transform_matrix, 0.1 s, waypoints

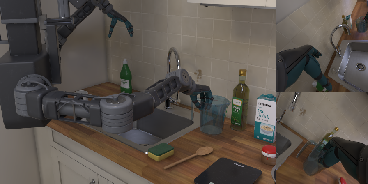R 704 -85 1081, 29 10 -95, 80 52 30, 0, tips 17 40 123, 21 54 125, 4 50 123, -13 50 122. L 413 448 1312, 0 0 -100, -100 0 0, 96, tips 15 12 123, 21 -106 124, 4 -106 125, -13 -107 122. Camera 259 -1373 1617, 12 94 -33, 99 -14 -2
right matrix: -0.524 0.800 0.291 0.704 0.848 0.521 0.096 -0.085 -0.075 0.297 -0.952 1.081; gripper: 0.000; thumb: 0.017 0.040 0.123; index: 0.021 0.054 0.125; middle: 0.004 0.050 0.123; ring: -0.013 0.050 0.122
left matrix: -0.001 -1.000 0.000 0.413 -1.000 0.001 -0.001 0.448 0.001 0.000 -1.000 1.312; gripper: 0.096; thumb: 0.015 0.012 0.123; index: 0.021 -0.106 0.124; middle: 0.004 -0.106 0.125; ring: -0.013 -0.107 0.122

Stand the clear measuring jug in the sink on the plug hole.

right matrix: -0.589 0.757 0.283 0.654 0.805 0.582 0.118 -0.053 -0.076 0.297 -0.952 1.082; gripper: 0.001; thumb: 0.015 0.062 0.113; index: 0.019 0.039 0.118; middle: 0.005 0.047 0.121; ring: -0.012 0.045 0.119
left matrix: 0.006 -1.000 0.000 0.414 -1.000 -0.006 0.000 0.447 0.000 0.000 -1.000 1.312
